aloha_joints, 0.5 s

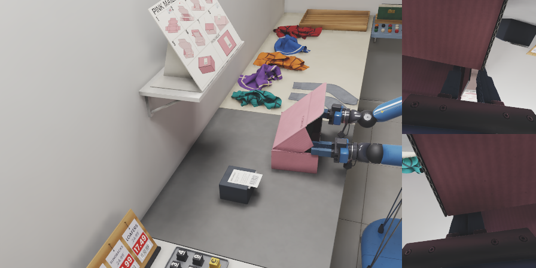R joints -17 -15 84 -132 -31 139, 521 -173 118, 99 -10 2, 10 99 5, 6. L joints -32 -14 84 -119 -38 128, 499 93 117, 100 0 1, 0 100 -5, 30. Torso joints 778. Base. Camera 487 1415 1076, 28 -78 -56, -96 -27 -9
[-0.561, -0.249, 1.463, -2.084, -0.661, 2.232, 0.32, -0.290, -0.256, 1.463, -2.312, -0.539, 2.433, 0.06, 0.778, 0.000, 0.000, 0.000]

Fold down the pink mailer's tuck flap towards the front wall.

[-0.544, -0.478, 2.008, -1.365, -0.526, 1.452, 0.00, -0.289, -0.256, 1.463, -2.305, -0.534, 2.427, 0.00, 0.778, 0.000, 0.000, 0.000]
